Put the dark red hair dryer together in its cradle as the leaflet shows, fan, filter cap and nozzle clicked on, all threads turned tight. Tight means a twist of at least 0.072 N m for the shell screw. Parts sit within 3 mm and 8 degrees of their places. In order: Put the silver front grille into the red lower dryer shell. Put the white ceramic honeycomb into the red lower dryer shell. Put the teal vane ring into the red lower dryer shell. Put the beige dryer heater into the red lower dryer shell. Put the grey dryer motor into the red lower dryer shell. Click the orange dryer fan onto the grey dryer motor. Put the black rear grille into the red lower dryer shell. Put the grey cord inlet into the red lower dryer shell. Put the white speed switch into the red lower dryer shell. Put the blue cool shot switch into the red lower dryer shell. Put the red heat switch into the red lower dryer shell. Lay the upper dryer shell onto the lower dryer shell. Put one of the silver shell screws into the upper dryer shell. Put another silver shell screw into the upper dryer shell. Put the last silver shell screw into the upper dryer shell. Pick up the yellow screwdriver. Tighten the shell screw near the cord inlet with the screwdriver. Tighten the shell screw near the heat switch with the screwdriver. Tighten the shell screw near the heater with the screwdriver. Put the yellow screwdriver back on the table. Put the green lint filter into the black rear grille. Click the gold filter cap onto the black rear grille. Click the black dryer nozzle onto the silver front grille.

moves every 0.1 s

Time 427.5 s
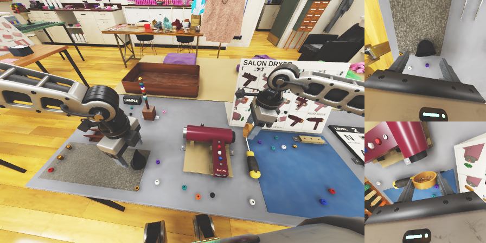C547 R563596325497600495521506598055e618538279 L457595301500600500528500596078e398506279 E492547

R479530500505490497500
R485516501502496499500
hold
hold
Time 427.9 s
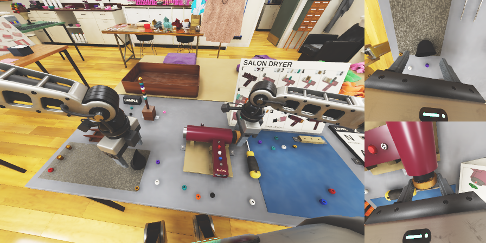C547 R557605325500600500511500599055e615542283 L457595301500600500528500596078e398506279 E492547

R500500500
R500500500
R500500500500501499500
R501499500500501497500
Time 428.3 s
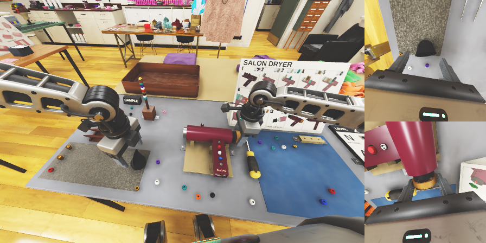C547 R557605325501600500512500599055e615542283 L457595301500600500528500596078e398506279 E492547

R501499500499500494500
R501498500499500490500
R500498500499500490500
R499498500499500493500
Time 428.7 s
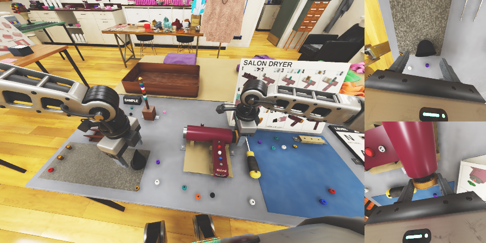C547 R557604325513599498512500599055e612543288 L457595301500600500528500596078e398506279 E492547

R498500501499500496500
R498501501
R498502500500500501500
R498503500501500503500
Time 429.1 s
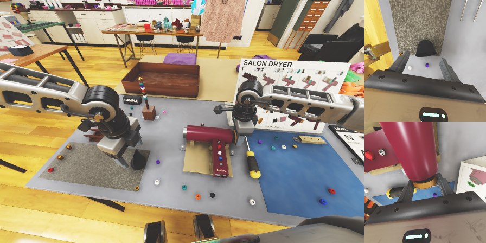C547 R556605325514599498512500599055e610543290 L457595301500600500528500596078e398506279 E492547

R498503500501500506500
R497502500501500509500
R497501500501500510500
R497501500501500507500
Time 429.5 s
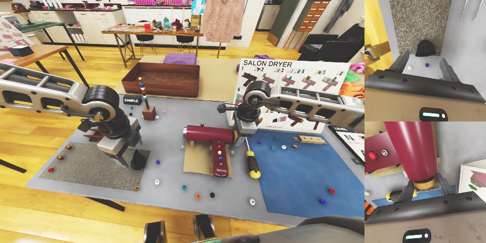C547 R555605325502600500512500599055e613543286 L457595301500600500528500596078e398506279 E492547

R497500500500500504500
hold
hold
hold
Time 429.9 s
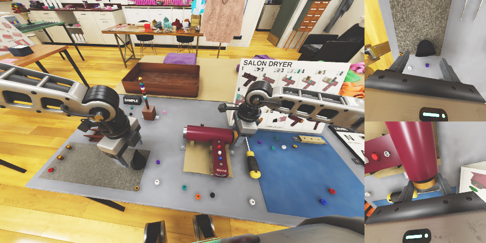C547 R554605325500600499512501599055e614543285 L457595301500600500528500596078e398506279 E492547

hold
R499499501
R498498501
R495498501
